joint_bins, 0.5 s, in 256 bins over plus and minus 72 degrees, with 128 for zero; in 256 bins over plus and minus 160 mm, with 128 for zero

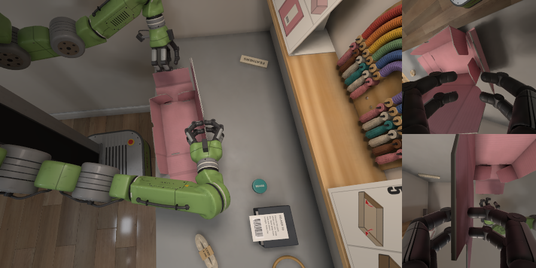R joints 16 31 23 48 122 -133 -128, 623 -111 197, 6 95 -32, -100 4 -5, 0, tips 18 -10 128, 18 6 124, -18 6 126, -18 -10 127. L joints 10 -12 85 41 86 -142 -54, 530 152 163, 10 -47 -88, 38 83 -41, 35, tips 19 25 131, 18 -26 131, -18 -25 130, -18 26 131. Torso joints 648. Base. Camera 595 -368 799, 3 35 -94, 99 -14 -2

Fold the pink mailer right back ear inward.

128 128 128 128 128 128 128 0 128 128 128 128 128 128 128 128 128 128 128 128 137 140 125 125 160 116 85 70 128 128 128 128 128 128 128 128 128 128 128 128 128 128 128 128
